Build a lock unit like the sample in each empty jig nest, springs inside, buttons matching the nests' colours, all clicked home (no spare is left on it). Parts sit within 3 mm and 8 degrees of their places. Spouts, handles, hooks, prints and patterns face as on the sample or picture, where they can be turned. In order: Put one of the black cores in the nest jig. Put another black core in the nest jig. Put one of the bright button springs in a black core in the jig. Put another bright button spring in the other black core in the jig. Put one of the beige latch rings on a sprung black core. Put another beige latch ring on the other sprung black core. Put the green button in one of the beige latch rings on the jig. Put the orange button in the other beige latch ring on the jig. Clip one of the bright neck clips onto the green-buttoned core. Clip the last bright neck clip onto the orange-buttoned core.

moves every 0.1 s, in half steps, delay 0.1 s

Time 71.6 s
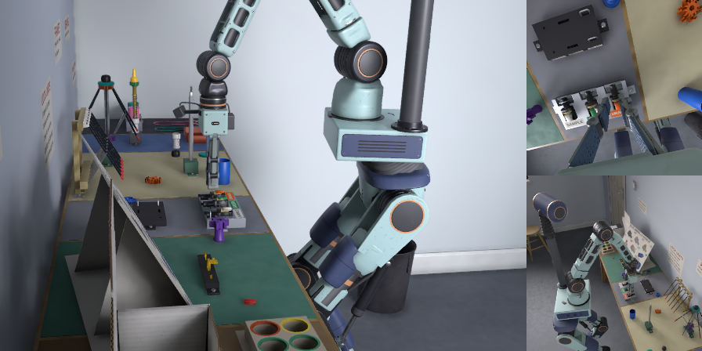C517 R472630653500600500479500598025e516486674

R402500473
R403502471
R412506474
R422514477
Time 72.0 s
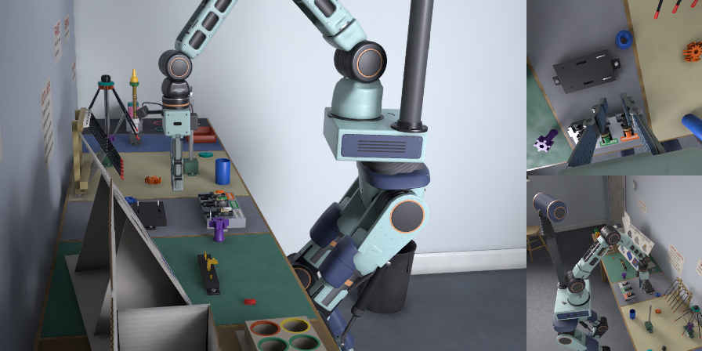C517 R450630647501600500479500598031e506495671

R449520485
R475524492
R493516499
R499508502
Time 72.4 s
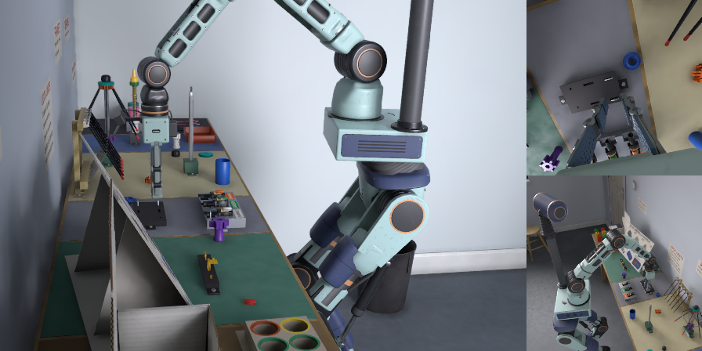C517 R441635644501600500480500598031e499503669

R500502500
hold
hold
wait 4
R500508500
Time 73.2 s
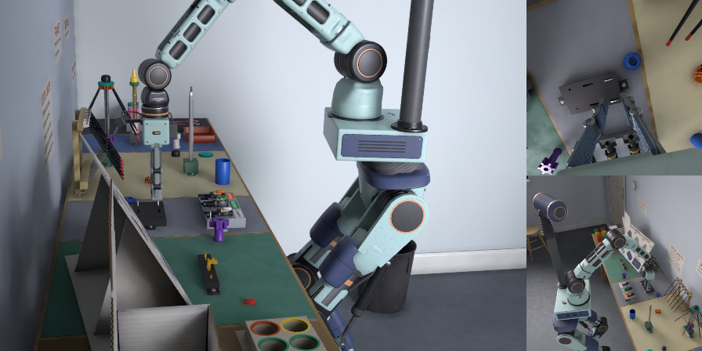C517 R441635644500600500480500598031e499504669

R500516500
R500516500
R500514500
hold
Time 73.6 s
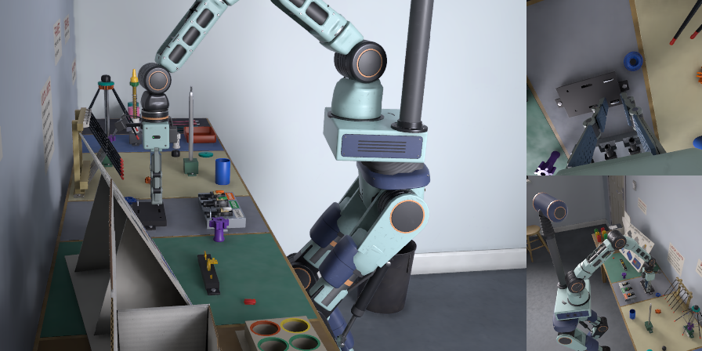C517 R441638644500600500480500598031e498505669

hold
R500498500499500502479
R500500500
hold
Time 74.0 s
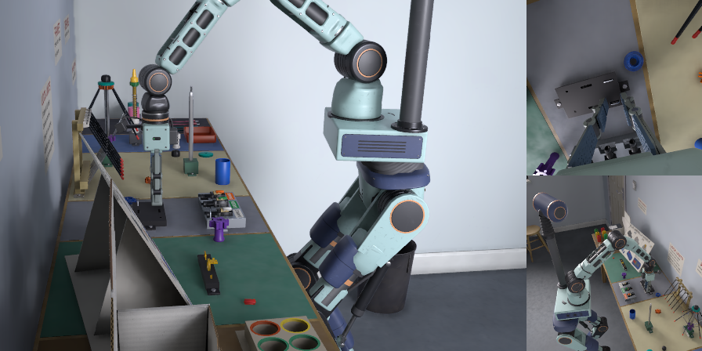C517 R441639644500600499480501598026e498505669

hold
hold
hold
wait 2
R500486500
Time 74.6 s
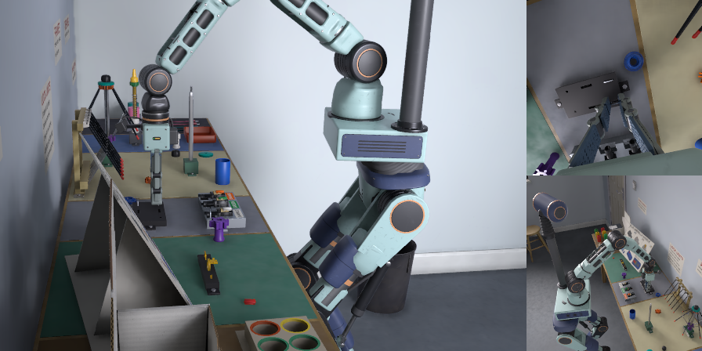C517 R441639644500600499480501598019e498505669

R504470498
R525452495
R552446489
R578462483
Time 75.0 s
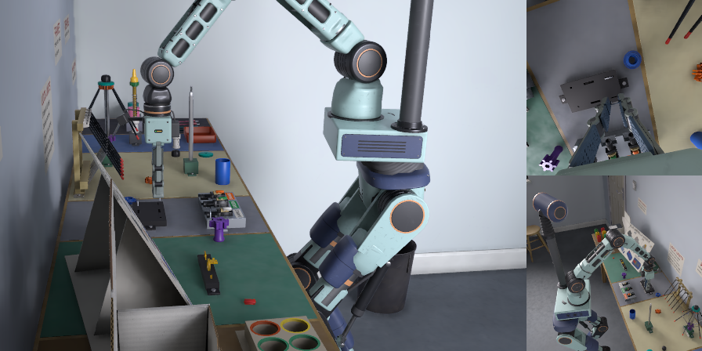C517 R443633644499600499480501598019e501501669

R596488480
R598502482
R588508484
R557516489
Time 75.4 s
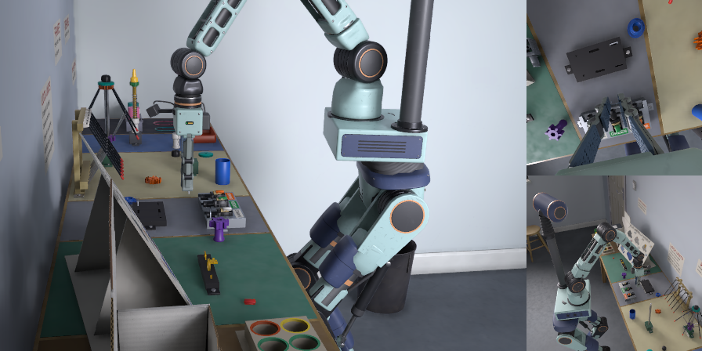C517 R463628640499600499479501598019e513490668

R529522494
R511518496
R503508500
hold
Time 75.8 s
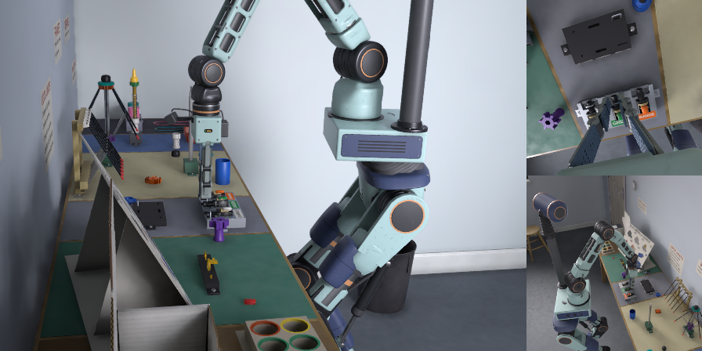C517 R471632638500600499479501598019e515490665

hold
hold
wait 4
R499500502496500499500
R497502503491502498500
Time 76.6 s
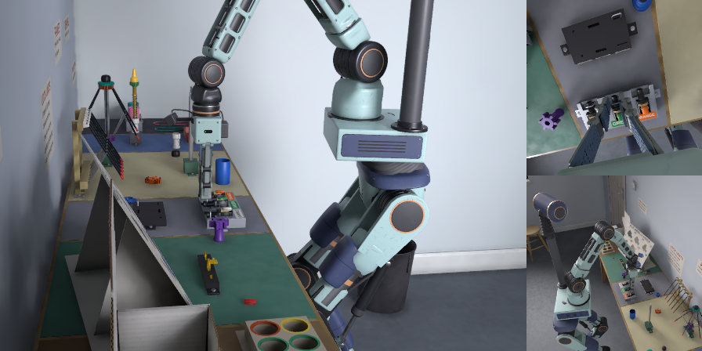C517 R471632638500600499479501598019e515490666

R499502504490502496500
R500502503491500495500
R497500503491500495500
R497500503490500496500
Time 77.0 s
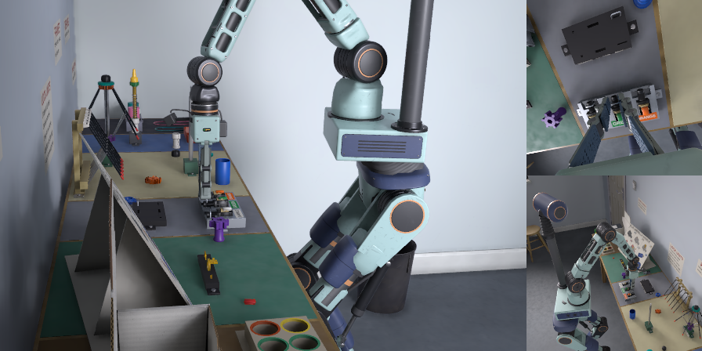C517 R471632638502600493480508598019e512490671

R499502504490500496500
R499502504491500498500
R499504502491500498500
R499506502491500498500
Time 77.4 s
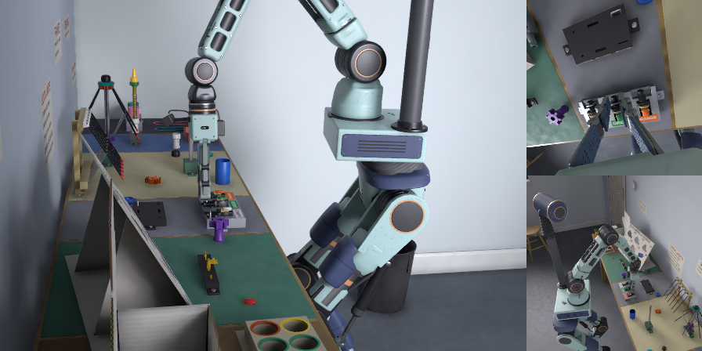C517 R470633639505599486480515597019e509491677

R498514499
R501520496498500499500
R503520497
R500516500
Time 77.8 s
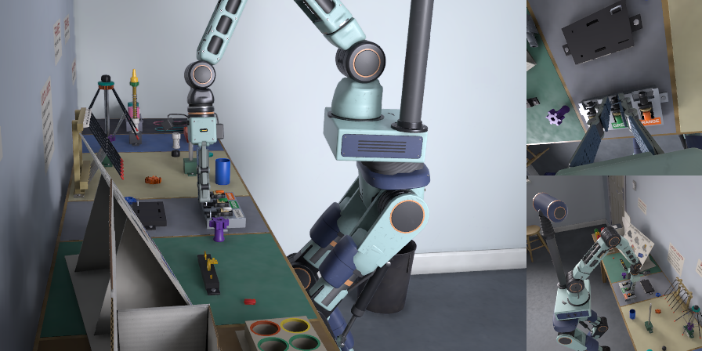C517 R470635639506598482481519596019e506493680

R500514500
R500516500
R500518500
hold
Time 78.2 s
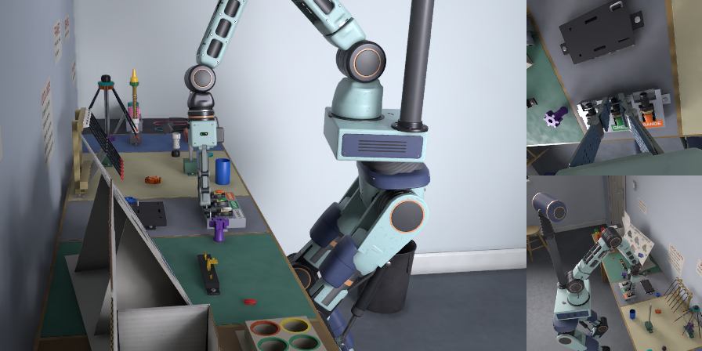C517 R470637639506598481481519596019e505494679

hold
R500508500500500500510
R499502502500500500505
hold
R500498503502500501500
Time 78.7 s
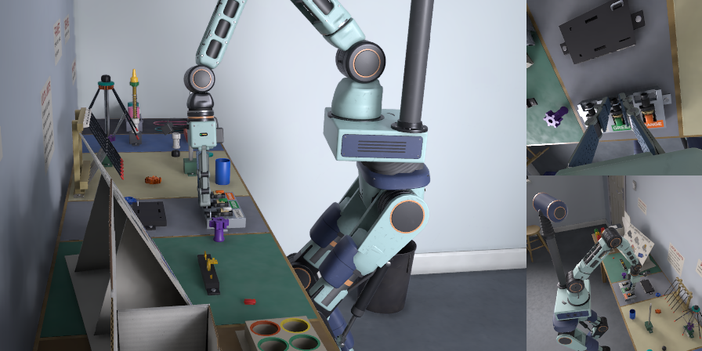C517 R470637639507598481480520596026e505494680

hold
R500498503500500500497
hold
hold
